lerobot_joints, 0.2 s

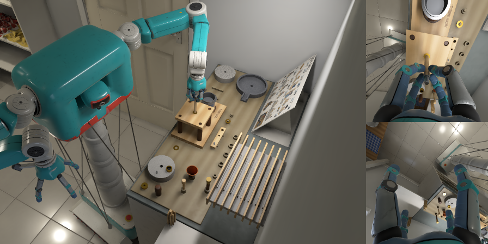R joints 66 91 -38 124 -67 104 144, 328 -360 372, 0 0 -100, 0 100 0, 126, tips 0 -73 123, 72 0 123, 0 72 123, -72 0 123. L joints 73 80 -68 122 -85 86 124, 379 315 247, 0 1 -100, 42 91 1, 13, tips 0 13 123, 14 0 123, 0 -14 123, -15 0 123. Torso joints 590. Base. Camera 952 -543 1279, -39 52 -76, 79 61 1
{"right_j1.pos": 65.6, "right_j2.pos": 91.3, "right_j3.pos": -37.6, "right_j4.pos": 124.0, "right_j5.pos": -67.2, "right_j6.pos": 103.9, "right_j7.pos": 143.6, "right_grip.pos": 100, "right_thumb_x.pos": 0.0, "right_thumb_y.pos": -72.6, "right_thumb_z.pos": 123.2, "right_index_x.pos": 72.4, "right_index_y.pos": 0.0, "right_index_z.pos": 123.3, "right_middle_x.pos": 0.0, "right_middle_y.pos": 72.4, "right_middle_z.pos": 123.3, "right_ring_x.pos": -72.4, "right_ring_y.pos": 0.0, "right_ring_z.pos": 123.3, "left_j1.pos": 72.6, "left_j2.pos": 79.7, "left_j3.pos": -67.6, "left_j4.pos": 122.4, "left_j5.pos": -84.5, "left_j6.pos": 85.8, "left_j7.pos": 123.5, "left_grip.pos": 10, "left_thumb_x.pos": 0.0, "left_thumb_y.pos": 13.0, "left_thumb_z.pos": 123.1, "left_index_x.pos": 13.9, "left_index_y.pos": 0.0, "left_index_z.pos": 123.2, "left_middle_x.pos": 0.0, "left_middle_y.pos": -13.6, "left_middle_z.pos": 123.4, "left_ring_x.pos": -14.5, "left_ring_y.pos": 0.0, "left_ring_z.pos": 122.9, "t1.pos": 590.3, "forward.pos": 0.0, "left.pos": 0.0, "turn_left.pos": 0.0}

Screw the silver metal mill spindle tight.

{"right_j1.pos": 65.6, "right_j2.pos": 91.3, "right_j3.pos": -37.6, "right_j4.pos": 124.0, "right_j5.pos": -67.2, "right_j6.pos": 103.9, "right_j7.pos": 143.6, "right_grip.pos": 100, "right_thumb_x.pos": 0.0, "right_thumb_y.pos": -72.5, "right_thumb_z.pos": 123.2, "right_index_x.pos": 72.3, "right_index_y.pos": 0.0, "right_index_z.pos": 123.3, "right_middle_x.pos": 0.0, "right_middle_y.pos": 72.3, "right_middle_z.pos": 123.3, "right_ring_x.pos": -72.3, "right_ring_y.pos": 0.0, "right_ring_z.pos": 123.3, "left_j1.pos": 72.5, "left_j2.pos": 79.7, "left_j3.pos": -67.6, "left_j4.pos": 122.4, "left_j5.pos": -84.5, "left_j6.pos": 85.9, "left_j7.pos": 134.0, "left_grip.pos": 0, "left_thumb_x.pos": 0.0, "left_thumb_y.pos": 8.1, "left_thumb_z.pos": 123.0, "left_index_x.pos": 9.0, "left_index_y.pos": 0.0, "left_index_z.pos": 123.2, "left_middle_x.pos": 0.0, "left_middle_y.pos": -7.7, "left_middle_z.pos": 123.4, "left_ring_x.pos": -9.6, "left_ring_y.pos": 0.0, "left_ring_z.pos": 122.9, "t1.pos": 590.3, "forward.pos": 0.0, "left.pos": 0.0, "turn_left.pos": 0.0}
